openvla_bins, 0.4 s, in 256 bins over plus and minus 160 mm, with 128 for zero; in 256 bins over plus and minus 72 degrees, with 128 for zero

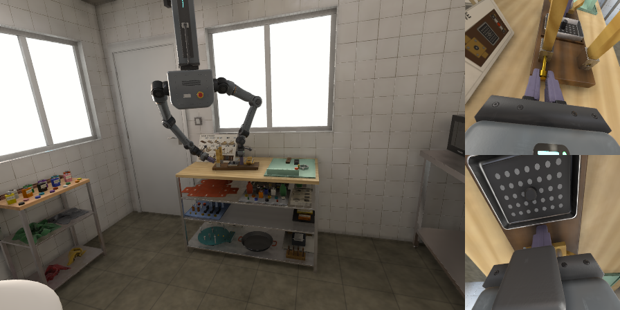R 85 75 2134, 7 97 25, 17 -26 95, 0. L -179 59 2231, 88 48 -4, -18 26 -95, 15. Base. Camera 655, -7 -97 -25

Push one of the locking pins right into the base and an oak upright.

128 128 128 128 128 128 1 129 127 127 128 127 131 0 128 128 128
